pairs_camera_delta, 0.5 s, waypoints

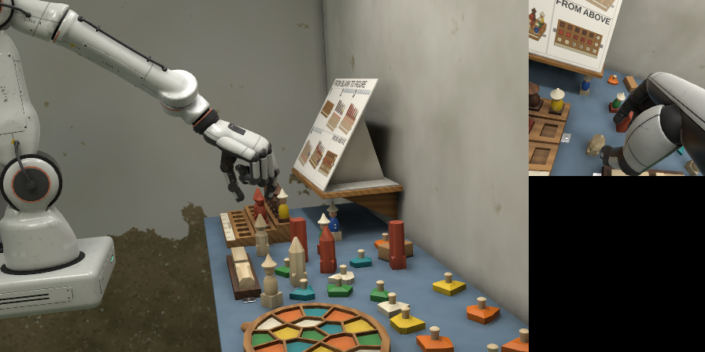R -25 40 1439, 12 92 36, 98 -5 -19, 27, tips 21 33 176, 22 100 178, 9 61 105, -14 57 94, -30 56 84. Base. Camera 433, -8 -98 -17

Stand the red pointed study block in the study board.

position x=+135 y=+14 z=-130 rotation rx=-13.3 ry=-31.0 rz=-6.1 grip=-1 thumb thumb_x=+0 thumb_y=+1 thumb_z=+0 index index_x=+0 index_y=-1 index_z=+0 middle middle_x=+0 middle_y=+0 middle_z=+0 ring ring_x=+0 ring_y=+0 ring_z=+0 little little_x=+0 little_y=+0 little_z=+0 | base forward=+0 left=+0 turn_left=+0.0
